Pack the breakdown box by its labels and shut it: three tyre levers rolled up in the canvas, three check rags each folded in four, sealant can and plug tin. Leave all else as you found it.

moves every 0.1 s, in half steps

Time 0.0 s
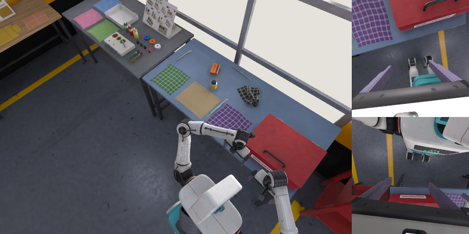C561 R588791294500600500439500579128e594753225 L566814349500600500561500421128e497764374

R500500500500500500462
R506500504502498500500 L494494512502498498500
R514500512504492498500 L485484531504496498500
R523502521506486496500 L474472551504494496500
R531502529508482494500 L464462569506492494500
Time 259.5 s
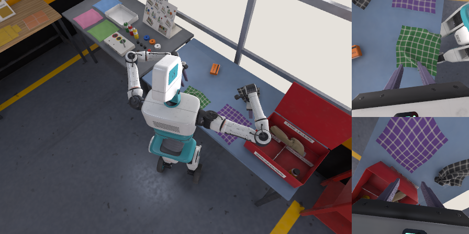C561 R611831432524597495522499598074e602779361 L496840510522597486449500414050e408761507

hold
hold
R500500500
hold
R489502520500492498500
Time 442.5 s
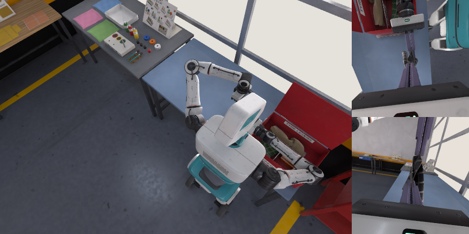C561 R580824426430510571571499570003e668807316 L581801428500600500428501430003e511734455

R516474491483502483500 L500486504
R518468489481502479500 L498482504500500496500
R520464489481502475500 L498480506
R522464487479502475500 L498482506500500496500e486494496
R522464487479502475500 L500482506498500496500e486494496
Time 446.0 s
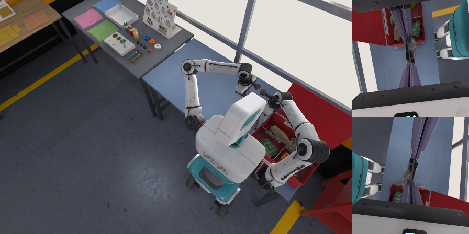C561 R609784408487593533571485569003e617701314 L593779425523597497429515431003e507730452

R565486458500500496500e567518454 L561488464504498500500
R565486458498500496500e565522454 L561488464
R565486458498500496500e563528456 L561490464504500502500
R565488460498500496500e563532456 L561492464
R567492458498500496500e563538458 L561494464
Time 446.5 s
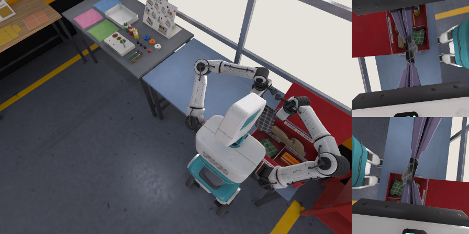C561 R626780397492594532571483568003e634707302 L610776414523597499429516431003e525723445

R567496458e563542460 L563498464
R565500460496498498500e563548464 L563502464502498502500
R567504460e559552468 L563506464502498504500
R567508460496500500500e557554470 L563510464
R565514462494500502500e553556476 L561516466500500504500
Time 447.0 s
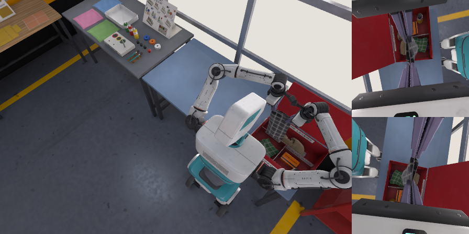C561 R642780387493595529571485569003e650720293 L626776404521598500429515431003e543721434

R559530472492500504500e550556492 L555532474496500508500
R551546482488500506500e548554508 L548548486492500510500
R536554493486500506500e539544521 L534556499492500510500
R522554503488500506500 L520558505492498510500
R510546506490500506500 L508550508492498508500
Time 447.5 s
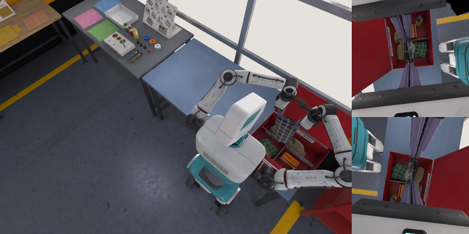C561 R654792383488597519572496570003e661732296 L637787400513599493429504430003e558729430

R506536506492498504500 L504538508494500506500
R504522504 L502522506
R502508502500500502500
hold
R498500500
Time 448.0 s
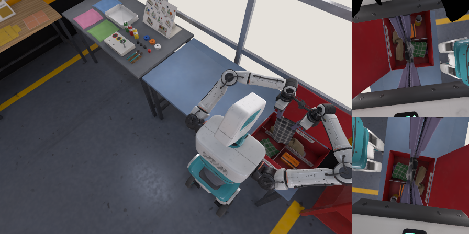C561 R655797384486598515572500570003e662733299 L638792401511599490428501430003e560732431

hold
hold
hold
L498502502
hold
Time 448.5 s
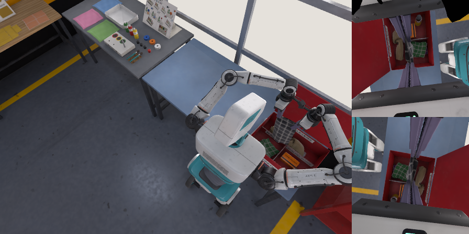C561 R655797384486598515572500570003e662733299 L638792401511599490428501430003e560732431

hold
hold
R498514504 L498512506
R496528508 L496520508
R496534510 L496522510500500502500e498502504
R496534510 L498520510
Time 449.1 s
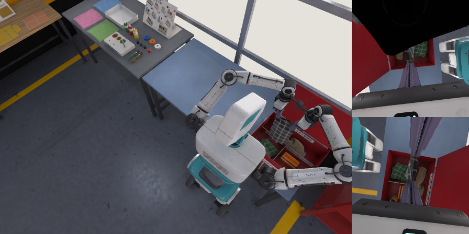C561 R655802385486598515572500570003e663734300 L638796403510599490429500430003e560733433

R496534510 L498520508
R496532510 L498520506
R496520506 L500512504
hold
hold
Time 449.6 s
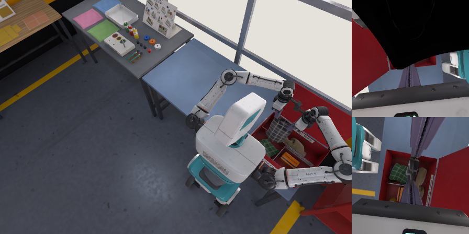C561 R654807387485598515572500570003e664736302 L638799404510599490428500430003e559734434

hold
hold
hold
hold
hold
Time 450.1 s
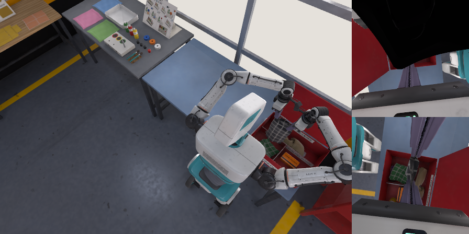C561 R654807387485598515572500570003e664736302 L638799404510599490428500430003e559734434

hold
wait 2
R502510500 L500510502
R502520500 L498520502
R496530494 L494530496
R490532488e512522490 L490534490
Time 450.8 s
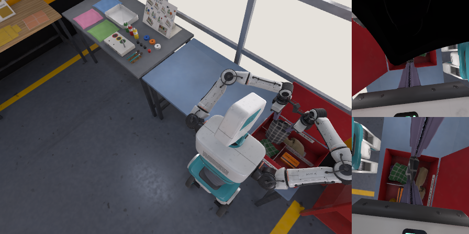C561 R654811387485598515572500570003e665737302 L637803404510599490428500430003e559736435

R483530483 L484534487
R479528479 L479532481
R477524477 L475528477e490494504
R477520475 L473522475e490490502
R475518471 L473518473e492492502
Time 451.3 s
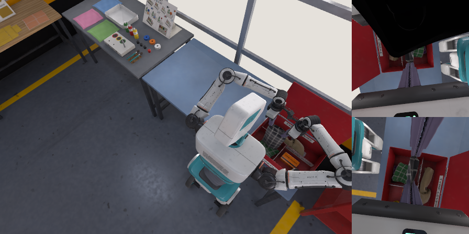C561 R647819380485598515572500570003e667741297 L631812397510599490428500430003e557735437

R473518471 L473518473e494494502
R473516471e505518478 L473518473e494494500
R475516471e507528478 L473518473
R473516471 L473516471
R473514473 L473516471
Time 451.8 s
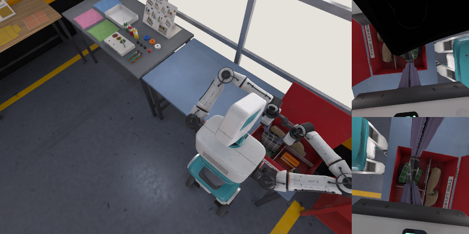C561 R640824372485598515572500570003e667746290 L623817390510599490429501430003e555734437

R473514473 L473516471
R473514471 L473516471
R477512473 L475514475e500490492
R479510477 L477512477e500488492
R481510481 L481510481
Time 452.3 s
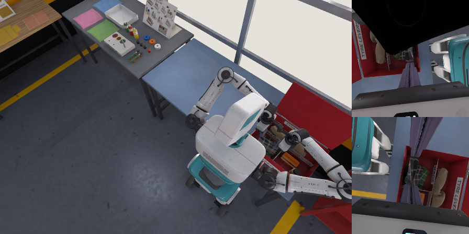C561 R633827365485598515572500570003e667748285 L616820382510599490428501430003e555731436

R487508484 L488508486
R494504492 L492504492
hold
hold
hold
hold
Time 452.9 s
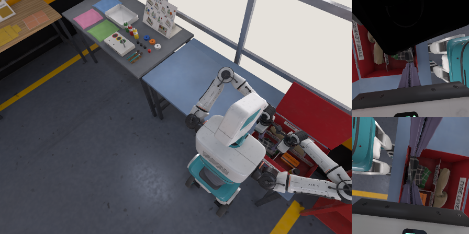C561 R632828364485598515572500570003e667749284 L615821381510599490428500430003e555731436

R506490506 L506492508
R514482514 L515482516
R521474521 L521472523
R525468527 L525466527
R527464529 L527464529
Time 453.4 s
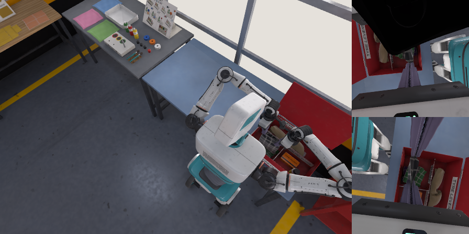C561 R637821369485598515572500570003e667747286 L620814386510599490428500430003e554732437

R529464529 L527464529e498496496
R529462529 L527462529502500500500
R527462529502500498500e495480516 L527462529504500498500
R527464529504500496500e494480514 L527462529
R527464529504500496500e495482516 L527462529504500496500
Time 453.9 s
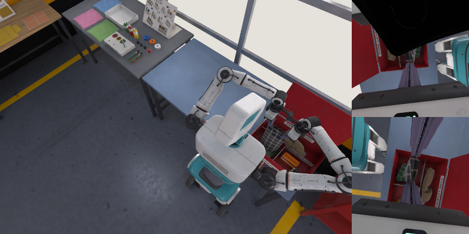C561 R645811377487598517571498570003e666742291 L628804394511599491428502430003e554731436

R529464529504500496500 L529464529504500496500
R529464529504500496500 L529466531506500496500
R531468533506500494500 L531470533506500494500
R533474535508500494500 L533472537506500494500
R533480535506500494500 L531480537506500494500
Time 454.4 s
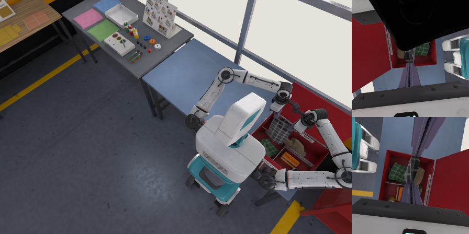C561 R653803386491597521571491570003e665739296 L636795403516599496429509430003e556731434

R531486533506500494500 L529486533506500494500e506496492
R525492527506500494500 L525492527506500494500
R519496517 L519494519506498496500
R510498510502500498500 L508498510
R504498504502500498500 L502500504
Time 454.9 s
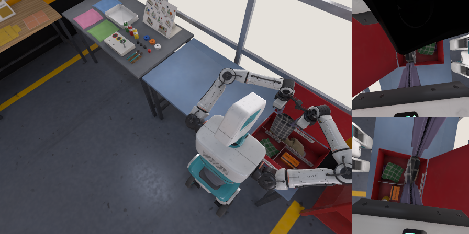C561 R658801391494597524571487569003e665738300 L641794409519598500429514431003e557730433

hold
hold
hold
hold
hold
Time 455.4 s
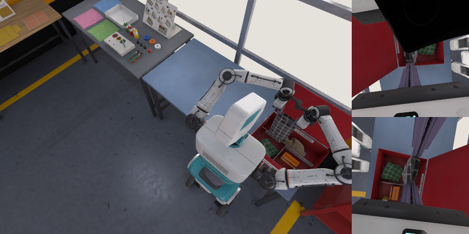C561 R658801391495597525571486569003e665738300 L641794409520598500429514430003e557730433

hold
hold
hold
hold
hold
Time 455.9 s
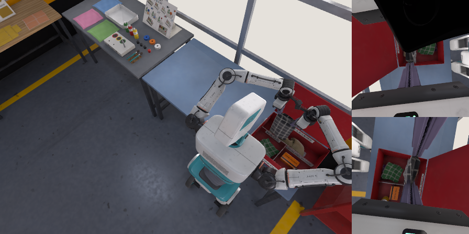C561 R658801391495597525571486569003e665738300 L641794409520598500430514430003e557730433

hold
hold
hold
hold
hold
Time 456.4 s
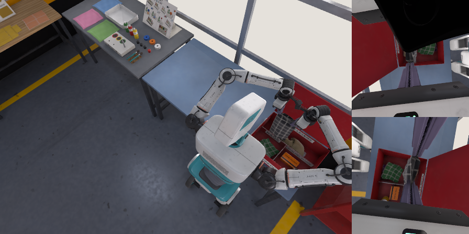C561 R658801391495597525571486569003e665738300 L641794409520598500430514430003e557730433

hold
hold
hold
hold
hold
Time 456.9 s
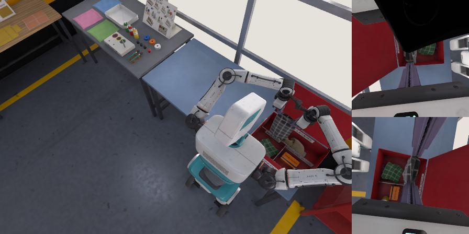C561 R658801391495597525571486569003e665738300 L641794409520598500430514430003e557730433

hold
hold
R498510498 L498510498
R496520496498500502500 L496520496
R496530494 L494530496498500502500
R494534492498500502500e502506498 L494536494496502504500
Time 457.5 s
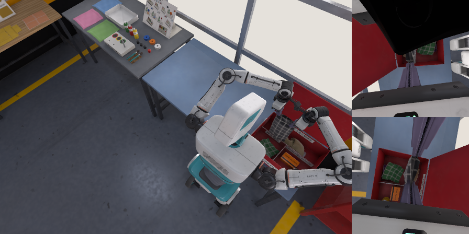C561 R658804391494597524571487569003e666740300 L641797408519598500430514430003e557732434

R492538492496500504500e502506500 L494538492496502504500
R492538492496500504500 L492538492496500504500
R490538490496500504500 L490538490496498504500e502508506
R488536488496500504500 L488538488496500504500e502506506
R485532484496500504500 L483534485496500504500
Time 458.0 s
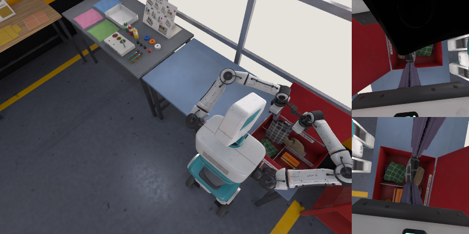C561 R655815388490597520571493570003e667742300 L638808405515599495429508430003e558735436

R483532481494500506500 L481532483494500506500
R479528479494500506500 L479528481494500506500
R477524477496500504500 L477524477496500504500
R475520475496500502500 L475520475496500504500
R475518475496500502500 L473518475
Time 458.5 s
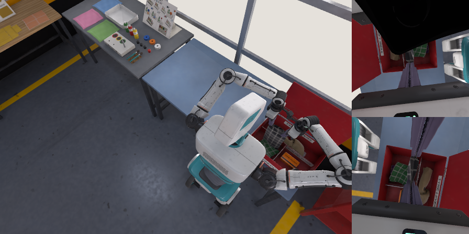C561 R649823382486598516571498570003e668745298 L632816400511599491429501430003e558738438

R475518475 L475518475e494494500
R475518475500500502500 L475518475e496492496
R477518473500500502500 L475518473e498494498
R477518473 L477520473e498496498
R477518475 L477520475e500498498
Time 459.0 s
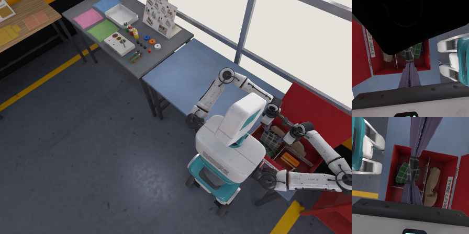C561 R643827376485598515572500570003e669747293 L626820393510599491429501430003e557736438

R477518475 L477520475e500498498
R477520475 L477520475e500496496
R477520475e505522484 L477522477e502496496
R479518479e506524486 L479520479e502498496
R481518481 L481518481e502498496
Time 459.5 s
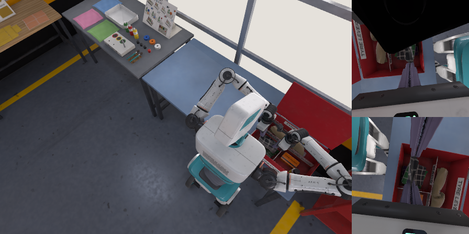C561 R636833369485598516572500570003e669751288 L619827386510599491429501430003e557735437

R485514482 L483514485e502498496
R490510488 L488510488e502498498
R494506494 Le502500498
R498502498 L498502498
L500500500
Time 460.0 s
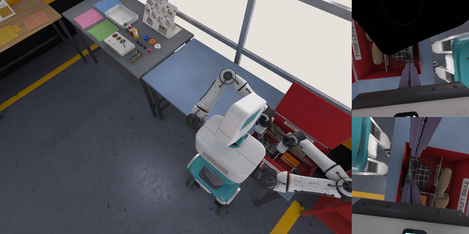C561 R633835366485598515572500570003e669753287 L617829383510599491429501430003e557735436

hold
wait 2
R498506496496500504500 L496506496494500506500
R496512492492500508500 L492514490490500510500
R494518490488500510500 L492522486486500514500
R492520488486500512500 L489526484483500517500
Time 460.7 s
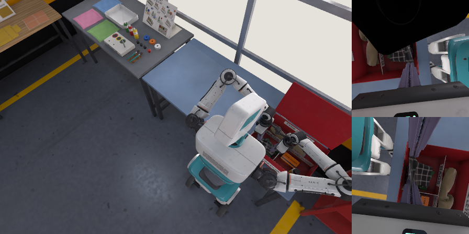C561 R632838365480597510571507570003e670753289 L615832381503599484429491430003e559740438

R494522488484500515500 L494526490483500519500
R498522492485500517500 L502526498483500519500
R504520498485500517500 L508526504485500517500e516544507
R508518502486500514500 L514524510486500512500
R512516506488500510500 L518520513492500508500
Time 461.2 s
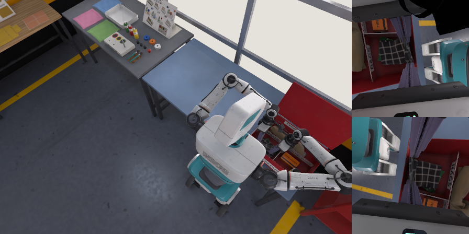C561 R632843363467594498569526568003e672756296 L616838381489595470432471433003e564753441

R516516507492500508500 L521518517494500506500
R518516509494500506500 L521516517496500504500
R518514511494500506500 L521516519496500504500
R518514513494500504500 L521518519496500504500
R518514513496500504500 L521520519498500504500
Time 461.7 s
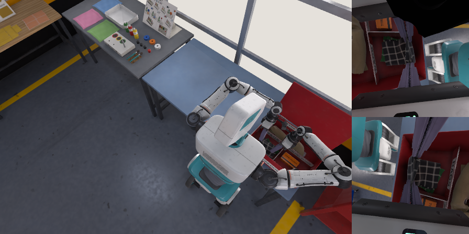C561 R637848366460591490567536565003e673759303 L622843385484592463434462435003e568762441

R518514513498500504500 L521520519498500504500
R518514511496500502500 L521518519
R518514513496500502500 L519518521500500502500e514516488
R519516515498500502500e501506524 L519520523500500502500e514516486
R518516513498500502500 L519522519498500502500e516520485
